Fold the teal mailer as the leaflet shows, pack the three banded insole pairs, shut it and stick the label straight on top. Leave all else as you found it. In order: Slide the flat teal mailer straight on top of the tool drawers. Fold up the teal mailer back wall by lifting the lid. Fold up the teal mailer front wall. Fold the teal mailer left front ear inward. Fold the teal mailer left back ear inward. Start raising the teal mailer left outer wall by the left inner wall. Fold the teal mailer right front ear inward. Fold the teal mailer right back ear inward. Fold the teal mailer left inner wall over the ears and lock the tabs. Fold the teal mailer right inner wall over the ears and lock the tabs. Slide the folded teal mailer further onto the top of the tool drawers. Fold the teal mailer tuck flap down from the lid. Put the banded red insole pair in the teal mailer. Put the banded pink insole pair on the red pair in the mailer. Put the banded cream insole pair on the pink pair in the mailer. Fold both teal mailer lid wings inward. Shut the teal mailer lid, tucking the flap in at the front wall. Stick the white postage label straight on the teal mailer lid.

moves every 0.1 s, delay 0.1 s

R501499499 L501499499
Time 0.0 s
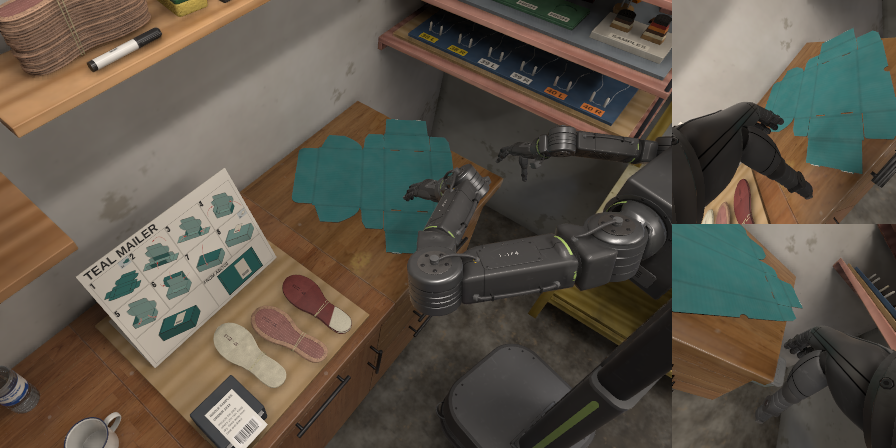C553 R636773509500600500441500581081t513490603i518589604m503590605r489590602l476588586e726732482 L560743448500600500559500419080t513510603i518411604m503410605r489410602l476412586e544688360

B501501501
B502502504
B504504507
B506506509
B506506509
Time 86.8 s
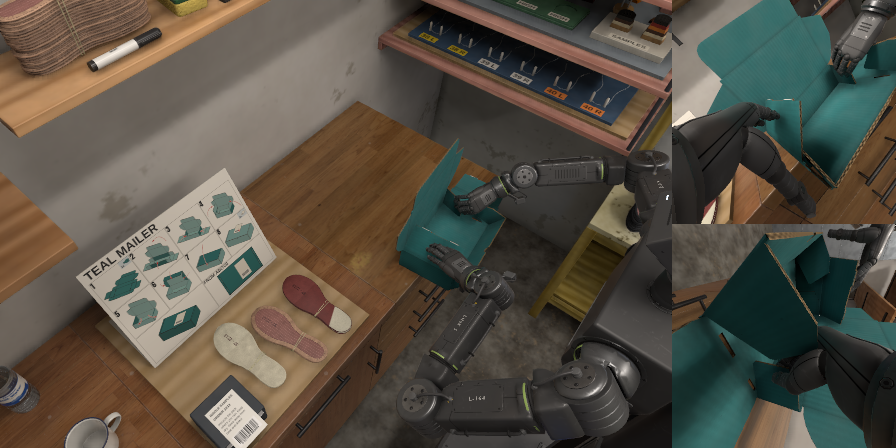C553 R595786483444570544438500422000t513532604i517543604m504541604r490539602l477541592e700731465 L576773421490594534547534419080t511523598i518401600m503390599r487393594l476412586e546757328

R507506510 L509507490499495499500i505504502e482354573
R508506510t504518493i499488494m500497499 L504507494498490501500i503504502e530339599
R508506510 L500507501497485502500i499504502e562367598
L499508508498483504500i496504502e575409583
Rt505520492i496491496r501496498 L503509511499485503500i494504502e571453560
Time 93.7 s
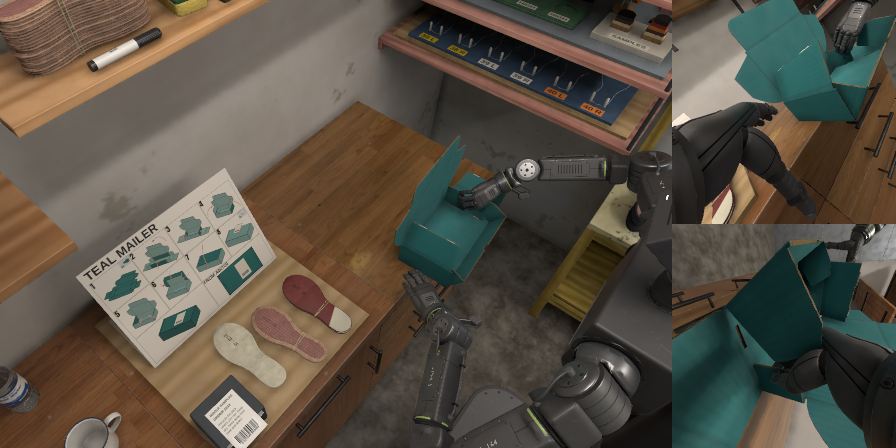C553 R599787488444571544438500421000t514531604i520540604m504541605r490541602l477541592e702731465 L556778402495593538528537412080t511524597i520393595m503390599r487393594l476412586e545750292

Rt506522490 Le530533501
hold
hold
hold
hold
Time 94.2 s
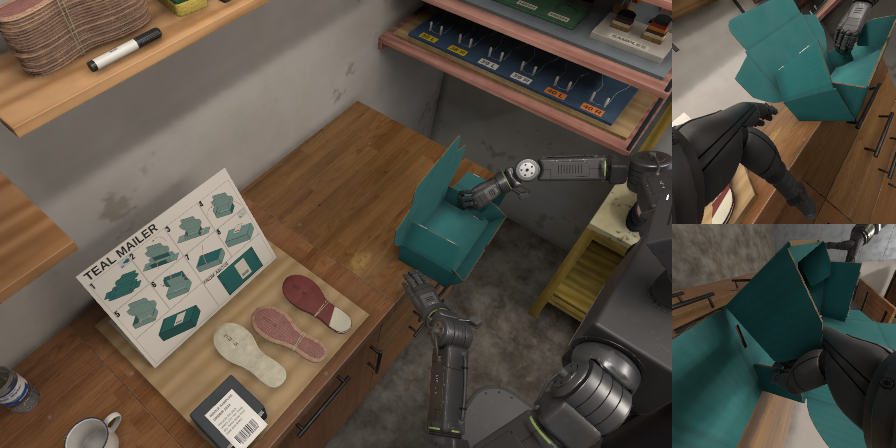C553 R599787488444571544438500421000t513531604i520541604m504541605r490541602l477541592e702731465 L556779402495592538528538412080t511524597i520393595m503390599r487393594l476412586e556763292

L513493508t501487506i498513508m500518506r502517508
L526487516501501500500
L536481523i499515508m500516504
L539480524m500507501
L539480524501501500500
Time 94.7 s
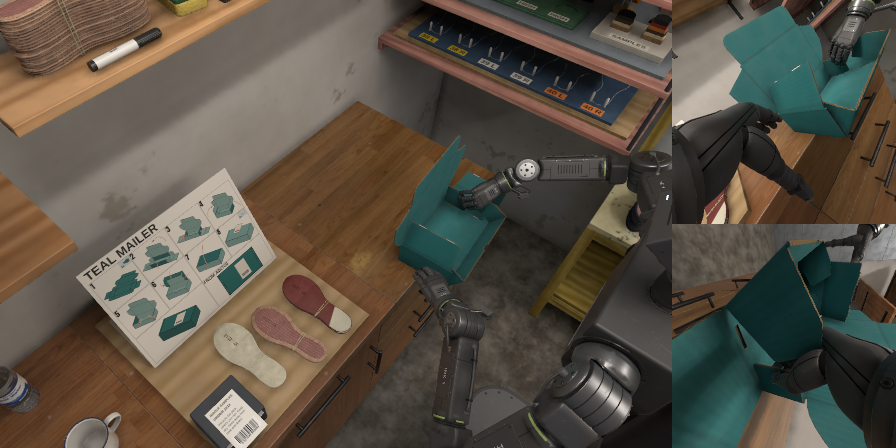C553 R599787488444571544438500422000t514531604i520541604m504541605r490541602l477541592e702731465 L564774407495592539528538412080t512512603i518408603m503408605r489409602l476412586e557767298

L538482524
L533492524502499501500
L526504524502497501500
L520512522503493501500
L516515519503491501500
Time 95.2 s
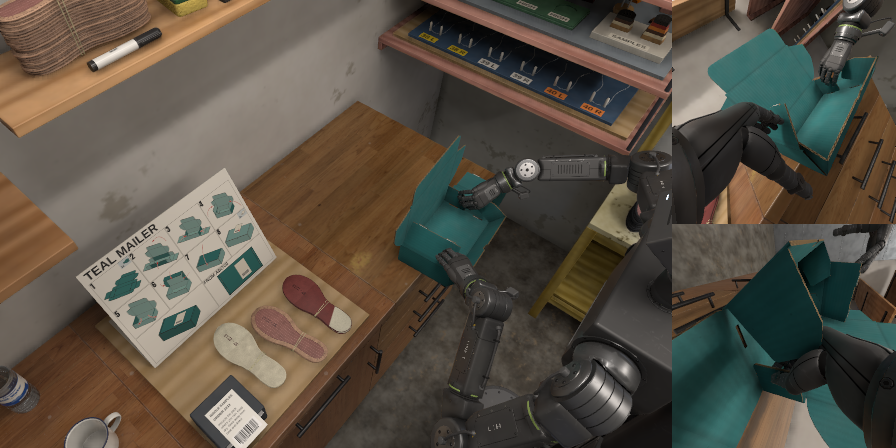C553 R599787488444571544438500421000t513531604i520541604m504541605r490541602l477541592e702731465 L578771417494591540529540413080t512511603i518411604m503410605r489410602l476412586e564775315

Rt507522490i497491496 L514516516503487501500i500499500
L513517514502485501500
L511518512502484501500
L509517510502486501500
Ri499491496 L506513507501490501500i502500500
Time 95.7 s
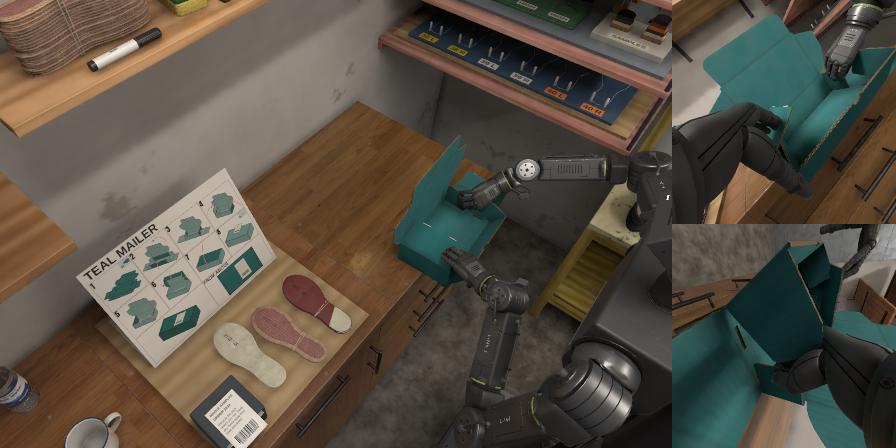C553 R599787488444571544438500421000t514531604i518542604m504542605r490541602l477541592e702731465 L584777424484589542545544422080t512511603i516410604m503410605r489410602l476412586e579782322

hold
hold
Ri497490495m500496498 Li503503501m501503501
hold
Li503504502m501504501
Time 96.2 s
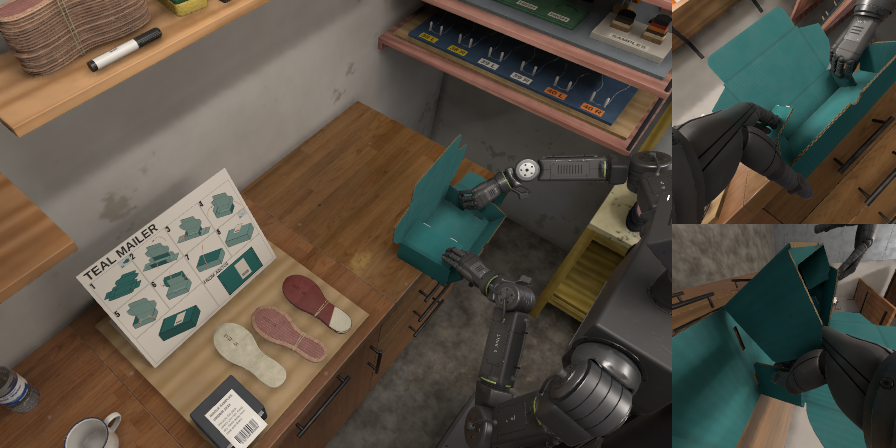C553 R599787488444571544438500422000t514532604i517542604m504542605r490541601l477541592e702731465 L585778425480588543550547427080t512511603i517409603m503408605r489410602l476412586e585783323

Ri501493497
Lm501504501
Li503505502m501505501
Rt506520491i499490496
hold
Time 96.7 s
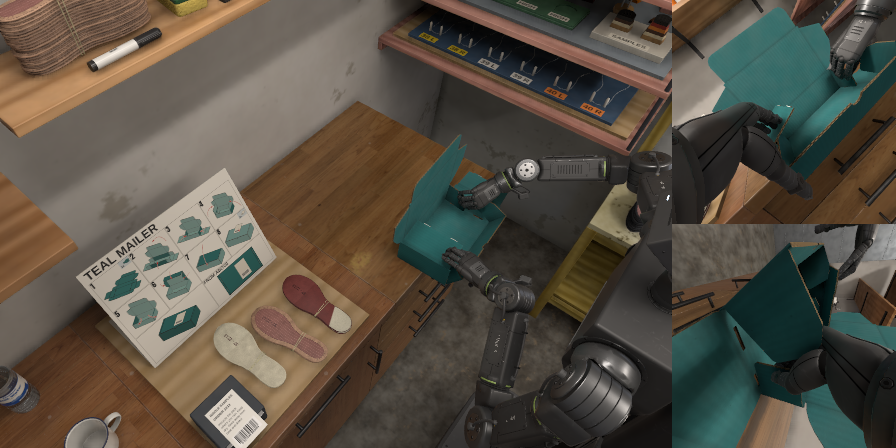C553 R599787488444571544438500421000t514532604i518543605m504542605r490541602l477541592e702731465 L585778425480588543550547427080t512511603i517409603m503408605r489410602l476412586e585783323

Li503506502m500506501
Ri500491496
Li503507502
Lm500507501
Lt500492501i501511502r500504500l500502501
